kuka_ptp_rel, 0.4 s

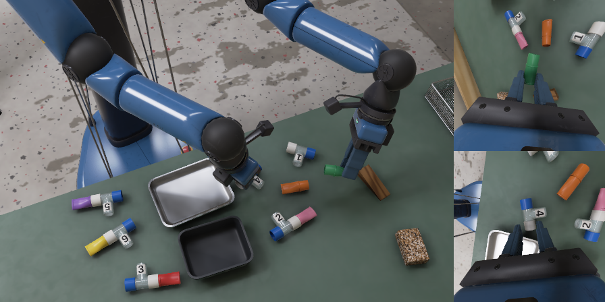R joints -23 33 64 15 -95 97, 565 53 44, -8 24 -97, 95 31 0, 31. L joints 12 37 62 27 -89 38, 690 239 98, 24 -41 -88, -68 58 -45, 24. Torso joints 735. Camera 961 -237 935, -45 29 -85, 53 85 1

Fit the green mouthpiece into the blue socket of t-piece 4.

R: PTP_REL {A1 -0.04, A2 0.22, A3 -4.60, A4 -0.04, A5 4.23, A6 -0.62}
R: GRIP(0.0)
L: PTP_REL {A1 -0.02, A2 -0.12, A3 0.21, A4 0.01, A5 -0.05, A6 0.04}
L: GRIP(0.4)
